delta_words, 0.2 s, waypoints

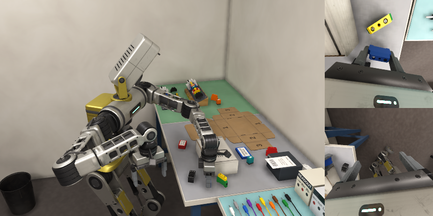R -74 721 865, 0 100 0, -90 0 -45, 110. L 176 862 1005, 0 100 0, -9 0 -100, 55. Base. Camera 896, -2 44 90, 100 4 0

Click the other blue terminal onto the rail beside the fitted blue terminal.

R right 1 away 1 tipaway 0 L up 60 away 10 ccw 1 close 11 B500500500
